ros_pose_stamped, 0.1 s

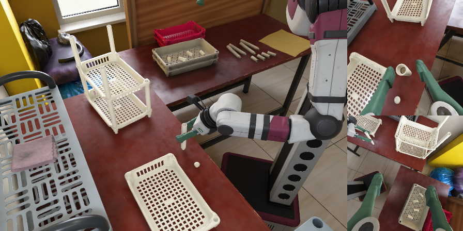R 460 -148 394, 29 41 -86, 81 -59 -1, 100. L 373 276 94, 63 -9 -77, -14 -99 0, 50. Camera 251 887 763, 19 -70 -69, -97 -26 0
right_pose: {position: {x: 0.4600, y: -0.1483, z: 0.3939}, orientation: {x: -0.862, y: -0.434, z: -0.230, w: 0.124}}
right_gripper: {position: 0.1000}
left_pose: {position: {x: 0.3730, y: 0.2764, z: 0.0941}, orientation: {x: 0.939, y: -0.065, z: 0.338, w: 0.024}}
left_gripper: {position: 0.0496}

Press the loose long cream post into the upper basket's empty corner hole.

right_pose: {position: {x: 0.4599, y: -0.1483, z: 0.3940}, orientation: {x: -0.862, y: -0.435, z: -0.230, w: 0.124}}
left_pose: {position: {x: 0.3722, y: 0.2761, z: 0.0944}, orientation: {x: 0.939, y: -0.065, z: 0.338, w: 0.023}}
left_gripper: {position: 0.0096}
